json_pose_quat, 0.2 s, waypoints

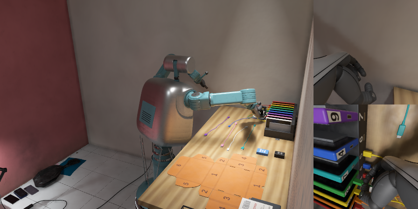R 723 -309 84, 99 -15 0, 0 0 -100, 0, tips 17 40 105, 19 53 107, 7 43 69. L 549 153 189, 57 -25 -79, -40 -92 0, 10, tips 17 -29 106, 17 -65 108, 6 -43 74. Base. Camera -854 -1411 804, 47 81 -34, 85 -52 -5
{"right": {"position": [0.723, -0.309, 0.084], "rotation": [0.462, -0.461, 0.536, -0.536], "gripper": 0.000, "thumb": [0.017, 0.040, 0.105], "index": [0.019, 0.053, 0.107], "middle": [0.007, 0.043, 0.069]}, "left": {"position": [0.549, 0.153, 0.189], "rotation": [0.065, 0.925, -0.195, 0.320], "gripper": 0.010, "thumb": [0.017, -0.029, 0.106], "index": [0.017, -0.065, 0.108], "middle": [0.006, -0.043, 0.074]}, "base": [0.000, 0.000, 0.000]}

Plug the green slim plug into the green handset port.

{"right": {"rotation": [0.462, -0.462, 0.536, -0.535], "gripper": 0.004, "thumb": [0.018, 0.033, 0.106], "index": [0.017, 0.062, 0.108], "middle": [0.006, 0.043, 0.074]}, "left": {"gripper": 0.011, "middle": [0.006, -0.043, 0.075]}}
